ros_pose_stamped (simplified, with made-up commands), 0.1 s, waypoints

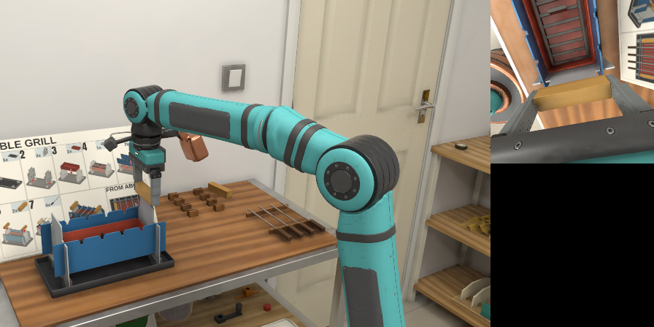R 702 258 188, 0 0 -100, 100 5 0, 93. Camera -498 699 742, 81 -48 -35, -50 -87 6
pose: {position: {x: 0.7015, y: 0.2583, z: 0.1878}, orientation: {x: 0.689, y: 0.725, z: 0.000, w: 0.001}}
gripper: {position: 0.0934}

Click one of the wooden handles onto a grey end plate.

pose: {position: {x: 0.7013, y: 0.2578, z: 0.1813}, orientation: {x: 0.691, y: 0.723, z: -0.004, w: -0.004}}
gripper: {position: 0.0835}
